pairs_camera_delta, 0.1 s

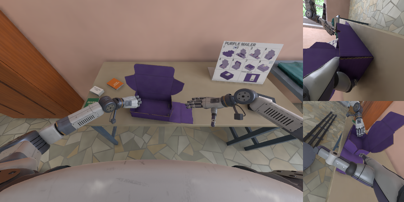R 312 74 619, 0 59 81, -93 -30 22, 96, tips 123 19 41, 27 143 97, 5 153 102, -18 145 98, -40 125 83. L -118 14 726, 6 -12 99, -100 -4 6, 5, tips 14 -39 123, 21 -59 123, 4 -60 124, -13 -61 122, -27 -62 109. Base. Head 0 54. Camera 1402, 0 -58 -81

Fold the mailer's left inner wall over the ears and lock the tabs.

R: position x=+0 y=+0 z=+0 rotation rx=+0.1 ry=-0.1 rz=+0.0 thumb thumb_x=+0 thumb_y=+0 thumb_z=-1 index index_x=+0 index_y=+0 index_z=+0 middle middle_x=+1 middle_y=-1 middle_z=+1 ring ring_x=+0 ring_y=+0 ring_z=-1 little little_x=+1 little_y=-1 little_z=+3 | L: position x=-5 y=+9 z=-5 rotation rx=+0.5 ry=-2.3 rz=-3.2 grip=-5 thumb thumb_x=+1 thumb_y=-17 thumb_z=-7 index index_x=+0 index_y=+4 index_z=-1 middle middle_x=+0 middle_y=+5 middle_z=-2 ring ring_x=+0 ring_y=+4 ring_z=-1 little little_x=+0 little_y=+1 little_z=+0 | head pan=-0.1 tilt=-0.1
